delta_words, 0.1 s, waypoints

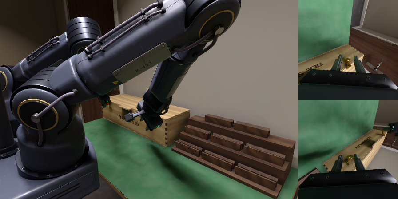R -27 291 711, -21 66 72, -48 -71 51, 35. L -272 269 982, -19 68 71, -50 -69 52, 37. Base. Camera 412, -1 25 97, 100 3 0

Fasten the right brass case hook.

R away 1 tipaway 0 L left 7 up 7 near 13 tipnear 3 tipright 3 B500500499
